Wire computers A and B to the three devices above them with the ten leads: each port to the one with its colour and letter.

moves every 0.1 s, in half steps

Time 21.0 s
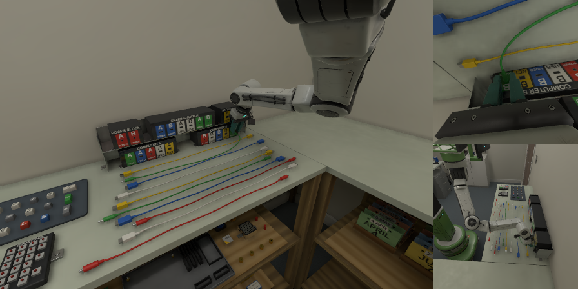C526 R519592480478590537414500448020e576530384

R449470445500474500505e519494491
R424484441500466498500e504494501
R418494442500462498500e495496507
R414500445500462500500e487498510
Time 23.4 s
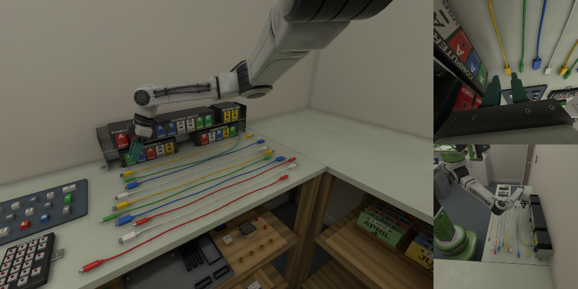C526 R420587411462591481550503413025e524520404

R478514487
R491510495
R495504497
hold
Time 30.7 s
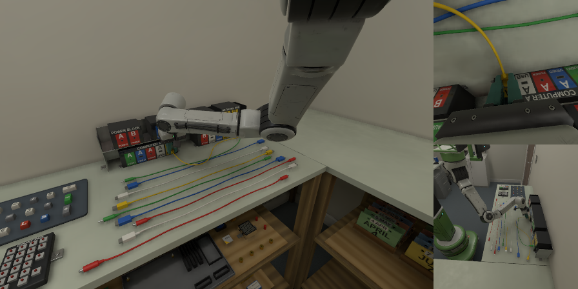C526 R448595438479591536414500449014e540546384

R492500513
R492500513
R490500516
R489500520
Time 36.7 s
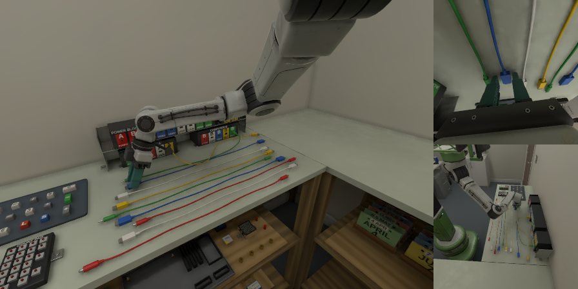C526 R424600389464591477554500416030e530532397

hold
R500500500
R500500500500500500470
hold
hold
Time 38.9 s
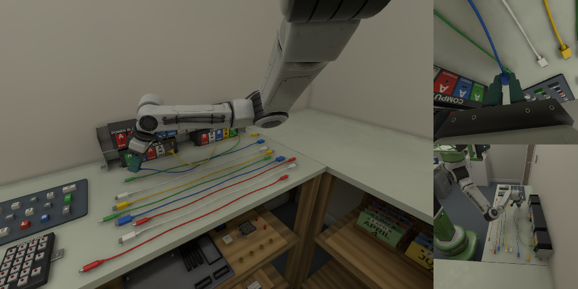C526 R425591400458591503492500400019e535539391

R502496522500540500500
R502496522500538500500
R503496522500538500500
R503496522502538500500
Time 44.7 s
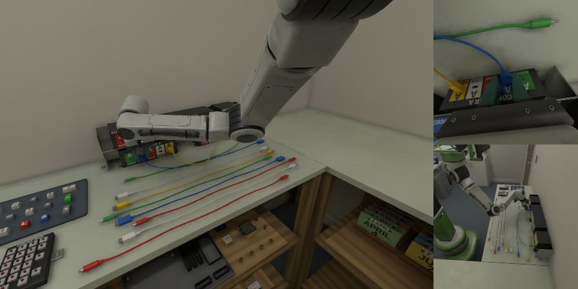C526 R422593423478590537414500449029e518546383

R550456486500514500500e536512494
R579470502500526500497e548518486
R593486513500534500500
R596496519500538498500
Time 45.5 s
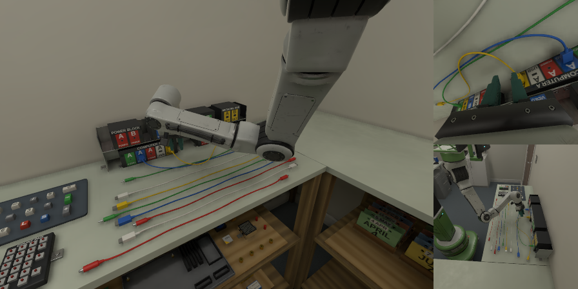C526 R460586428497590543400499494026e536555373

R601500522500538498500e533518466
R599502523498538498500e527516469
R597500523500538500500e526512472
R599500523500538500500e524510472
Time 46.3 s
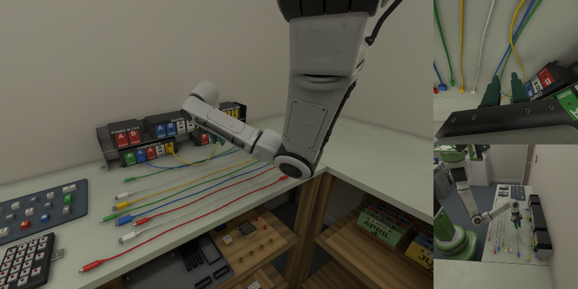C526 R502586438520591537412500548026e547560361

R597498521500538500500e518502489
R597500521500538500500e517498493
R597500521500536498500e518496497
R598498519500536498500e518494501
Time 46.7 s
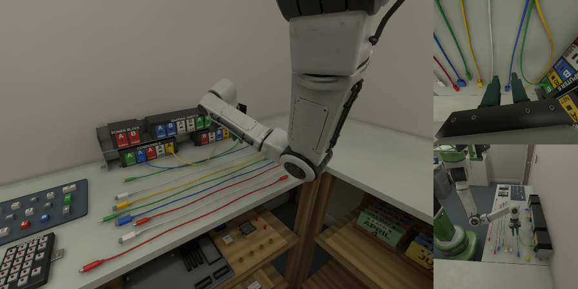C526 R523586442530591530429500570026e551560359

R596498519500538500500e519494505
R594500519500538500500e519492507
R580504518500530500500e517492507
R563508514500520500500e515494504
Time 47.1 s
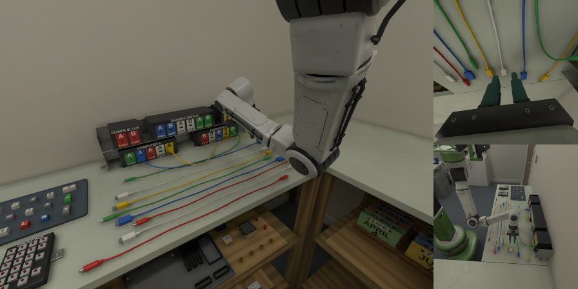C526 R541587446536591522448500585026e555558361

R542512511500510500500
R524512508
R511510504
hold
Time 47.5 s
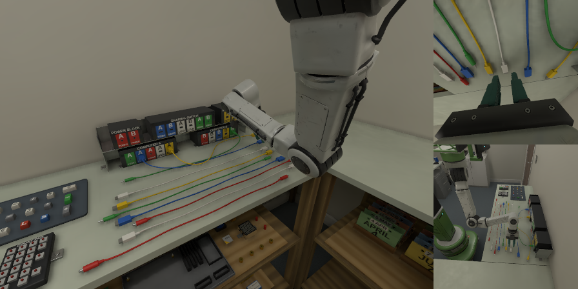C526 R546589448536591521450500587026e557558360

hold
hold
R506518501
R513538504
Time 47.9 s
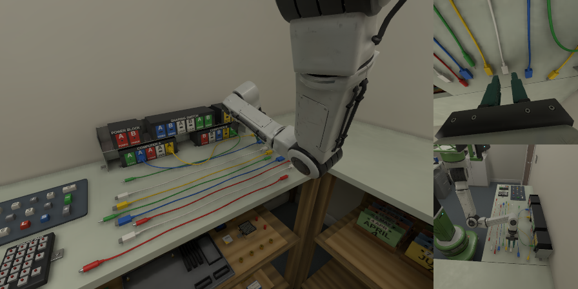C526 R547592448536591521450500587026e557558360

R513546506
R509542507
R505532503e501500496
R502520502
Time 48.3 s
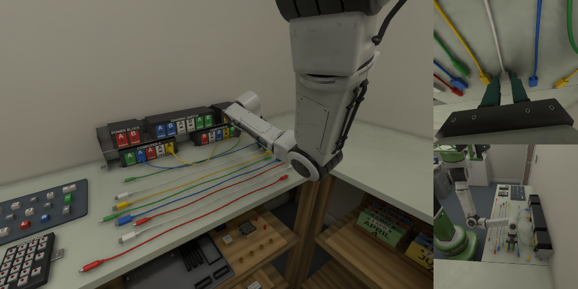C526 R548600449537591521450500587026e556559358

R502508500
hold
R500500500
R500500500500500500474
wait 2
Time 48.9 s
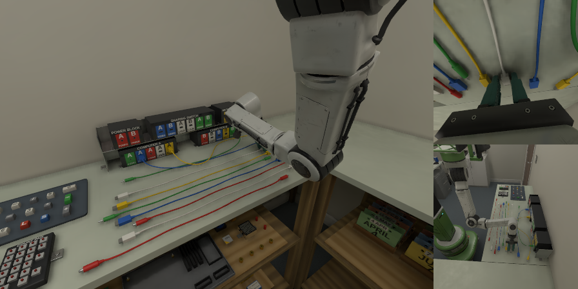C526 R549601449536591521450500587026e556559358

hold
hold
hold
hold
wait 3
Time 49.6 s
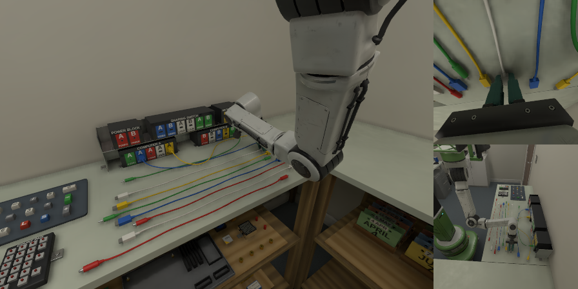C526 R549601449536591521450500587015e556559358

R498472500
R496448501500496500500
R483448505500482500500
R467464507500470500500e511494504
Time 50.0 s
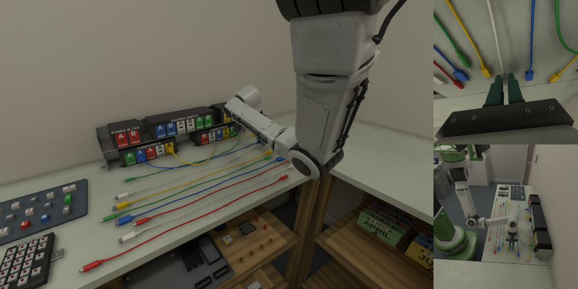C526 R547593449535591523445500584015e557558359

R461474508500464500500e512496502
R461480508500462500500e511496502
R459486509500462500500e508498501
R457488509500462500500e506496501
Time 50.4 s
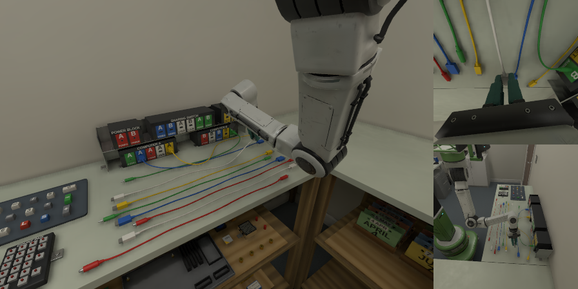C526 R538589451528591532425500566015e559557360

R457490509500462500500e507496503
R459494509500462500500e509496503
R459498507500462500500e508496501
R459502507500464502500e508496501
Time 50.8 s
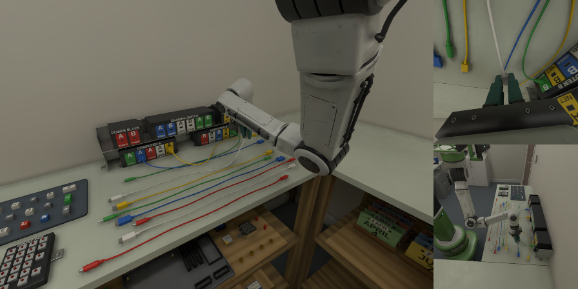C526 R529588453518591538409501542015e561557360

R459504507500464502500e509496503
R459506507500462500500e509494505
R459506507500462500500e509492507
R458506505500462500500e509492509
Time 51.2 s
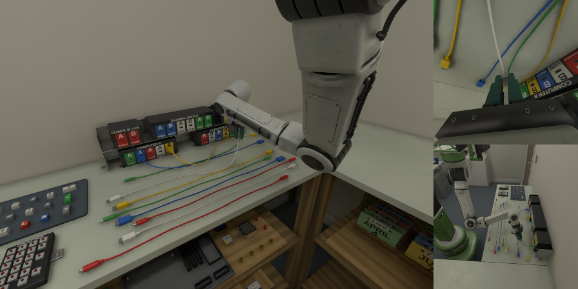C526 R520589454507591542401500516015e562555362

R456504505500462500500e510490511
R457502507500462502500e510488515
R458500505500462502500e511486517
R458498505500462500500
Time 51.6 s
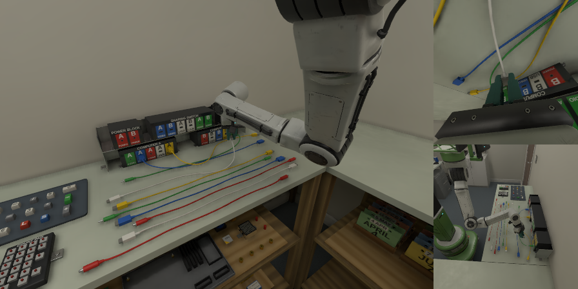C526 R511590456495591542401500488015e565553364

R458496505500462500500
R458498505500462500500
R458496505500462500500
R458500505500466500500
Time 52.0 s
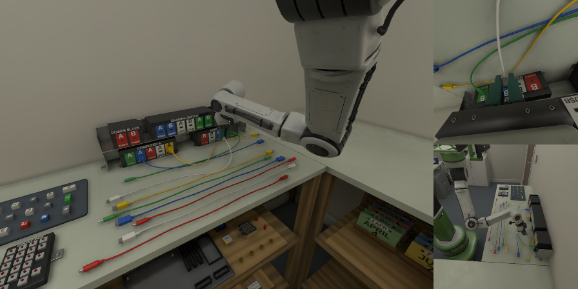C526 R502589457484591539408501461015e566549369

R464516514500476500500
R472530525500486502500
R480528526e488488524
R487516520500498500500e491490520
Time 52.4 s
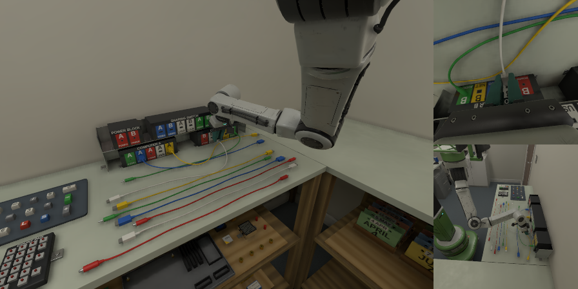C526 R496593460479591536414500450015e563546375

R494504511
R497500505
R500498502
hold
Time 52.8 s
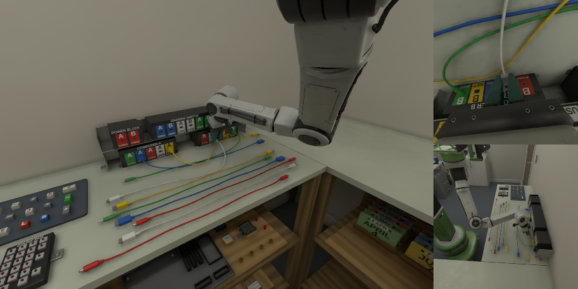C526 R495595462479591536414500449015e562546376

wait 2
R500500500
R499500504
R495500509
R496500511
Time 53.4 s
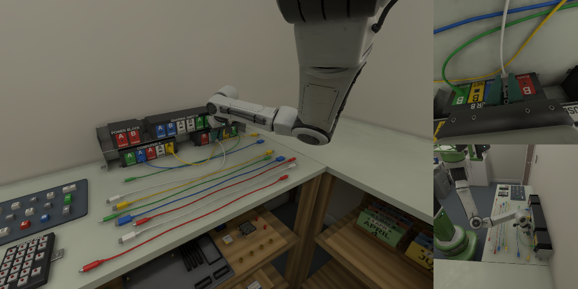C526 R494595464479591536414500449015e562545377

R495500509
R495498509
R492498511
R490498516502500502500
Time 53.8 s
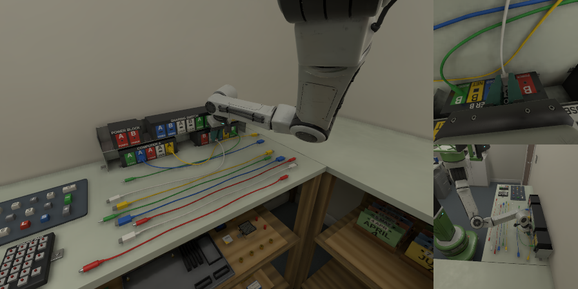C526 R494595464480592535414500450015e561544379

R489500520
R500500500500500500500
R498500500504500501500
hold
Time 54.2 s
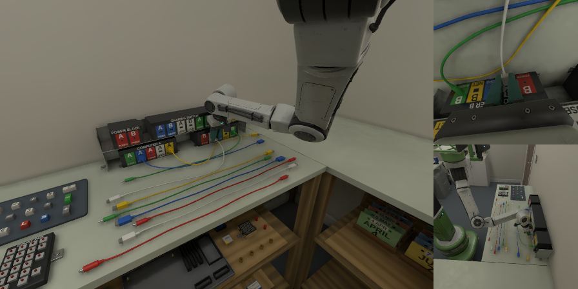C526 R494595464480592535413500450015e561544379

hold
hold
hold
R500500502500500502500
R502500500503498504500
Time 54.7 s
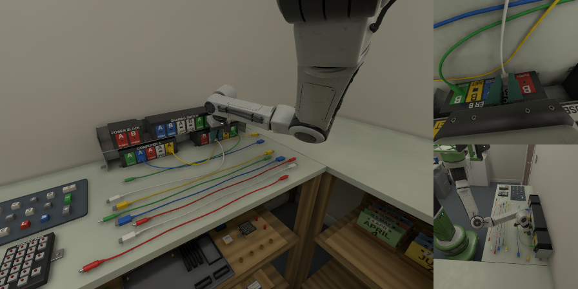C526 R494595464480591536413500450015e561545378

R503498495
R503498495502498502500
hold
R499498504
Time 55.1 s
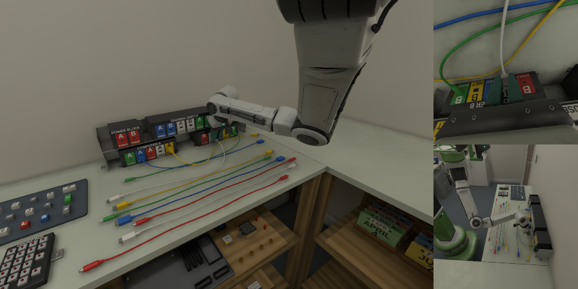C526 R494595464477590537414499449015e562546377

R495498507
R494498511
R494498511
R494498513
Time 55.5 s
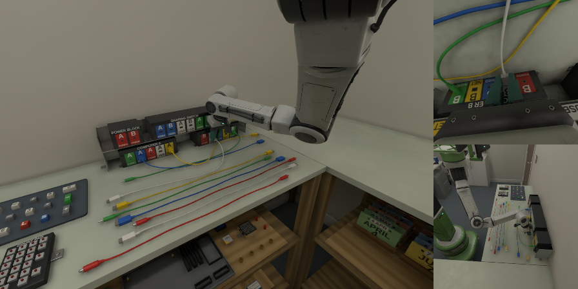C526 R493595465478591536414499448015e561545378

R492498515
R491498518
R493498517
R489498520
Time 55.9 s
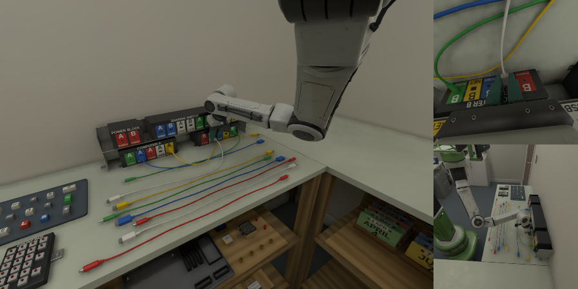C526 R493595466478591535414499449015e560544380

R500500500500500500500
R500500502504500501500
hold
hold
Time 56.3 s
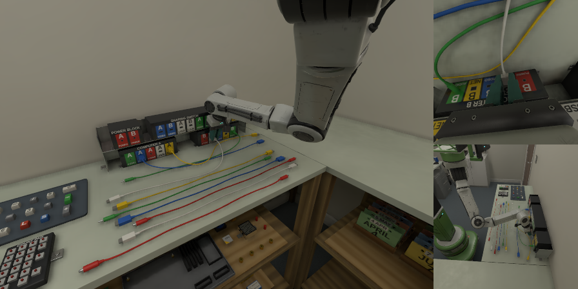C526 R493595466478591535414499449015e560544379

hold
hold
R500498502502500502510
R502498500
hold
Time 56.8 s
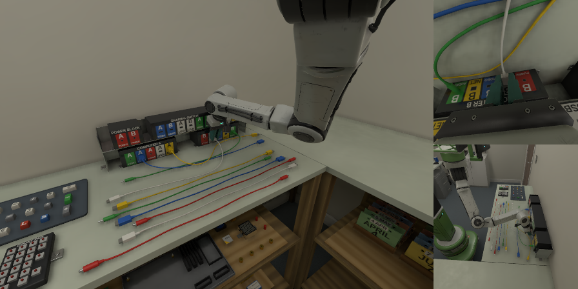C526 R493595466478591536414499449015e560545379

hold
hold
hold
hold
hold
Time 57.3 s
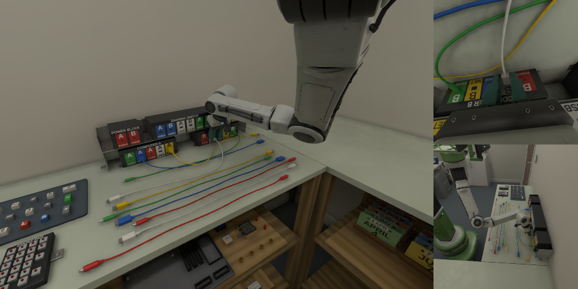C526 R493595466478590536414499449025e560545379

R508478487
R518458475502504500500
R531458469502516500500
R538472470500526500500e517516469
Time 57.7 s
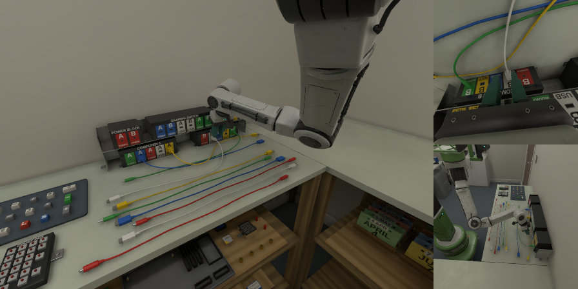C526 R498587461480590539410500455025e563547375

R543484475498534500500
R541494479498536500500
R540500482500538500500
R542500481500538500500
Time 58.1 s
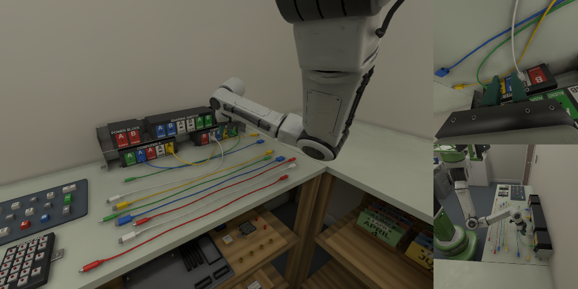C526 R506586456491590542402499481025e564551368

R542500481500538498500
R542500481500536498500
R542500481500536500500e494516477
R541500479500538500500e495514479
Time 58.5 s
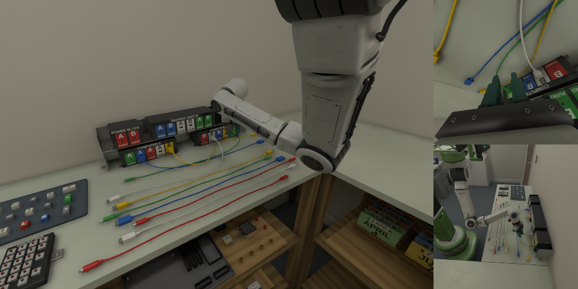C526 R514586453501590543400499504025e562556361

R541500479498538500500
R539500480498538500500
R541500479500538498500
R541500479500536498500
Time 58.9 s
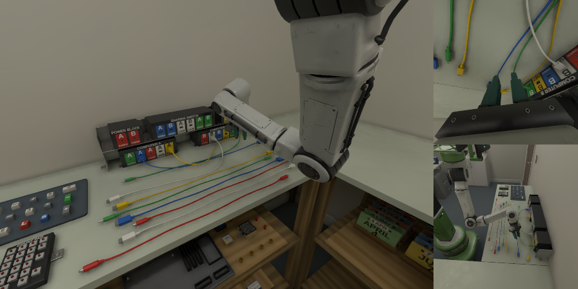C526 R523586448513590540405499532025e559559357

R541500479500536500500
R541498479500538500500
R539500478500538498500e492506489
R541500477500538498500
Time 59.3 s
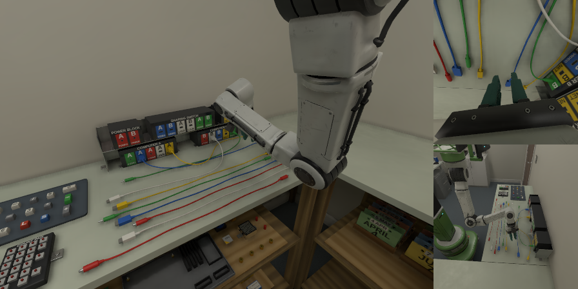C526 R533586443525590535420500559025e556561354

R541500477500538500500
R541500477500536500500
R541500477498536500500
R539500478498536500500
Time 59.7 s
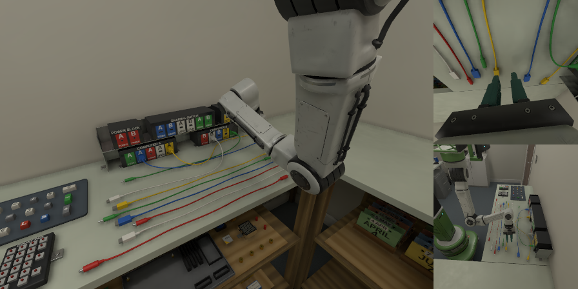C526 R541586439533591526439500579025e554563351

R536504484500530500500e500500498
R533508491500522500500
R526512498500512498500
R517514503
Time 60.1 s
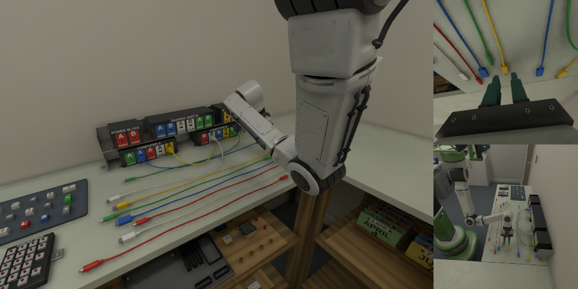C526 R548588437537591521450500587025e554563350

R511510504
hold
R502502500
hold
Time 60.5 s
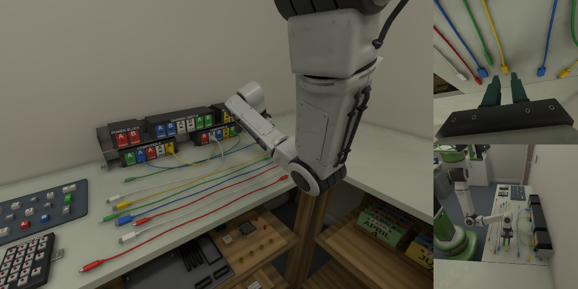C526 R549590437537590521450500587025e554563350

hold
hold
R505518503
R509536507
R511544506
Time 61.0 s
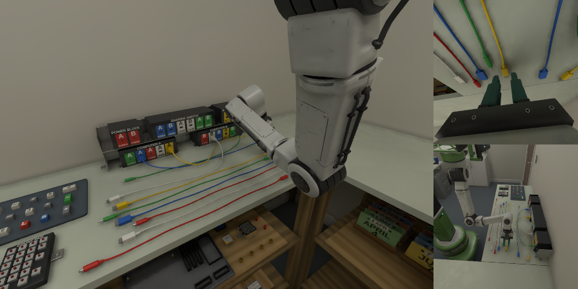C526 R550593438537590521450500587025e554564349

R509542505
R505532503500500502500e501502494
R502520502
R502508500
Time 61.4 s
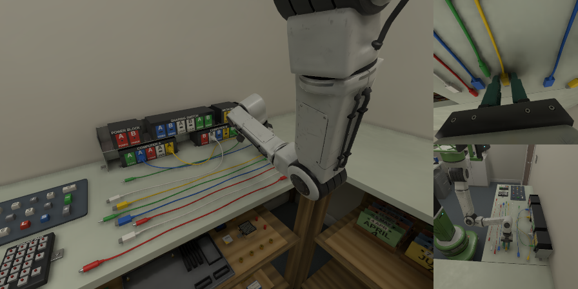C526 R551600439536591521450500587025e553564347

hold
R500500500
R500500500500500500475
hold
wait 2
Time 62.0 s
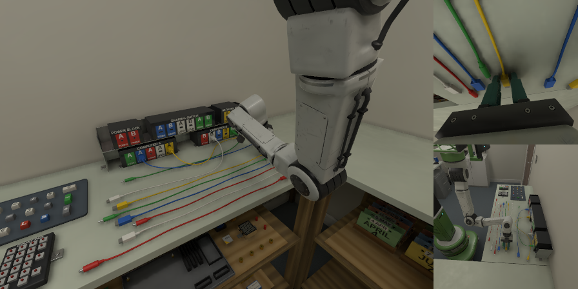C526 R551601439536591521450500587024e553564347

hold
hold
hold
hold
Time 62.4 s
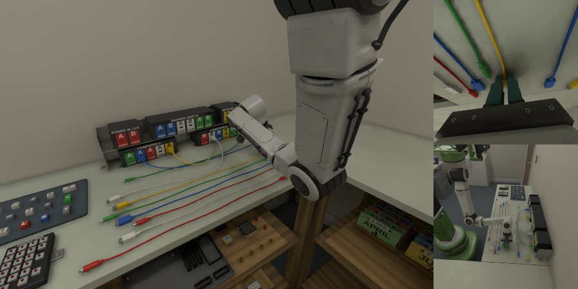C526 R551601439536591521450500587014e553564347

R500472500
R496450503500496500500
R488454512500482500500
R479474520500470498500e518490513
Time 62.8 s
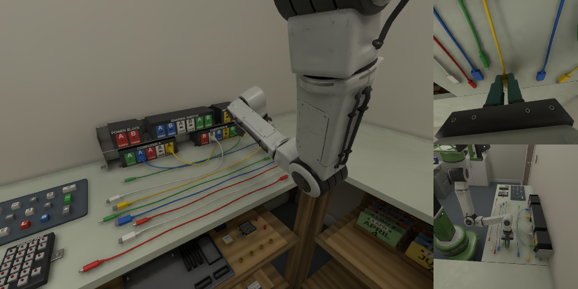C526 R549593441534591524443500582014e554563349

R472488525500464500500e520492509
R472494525500462500500e515492508
R472496525500462500500e513494506
R472494525500462500500e515492508
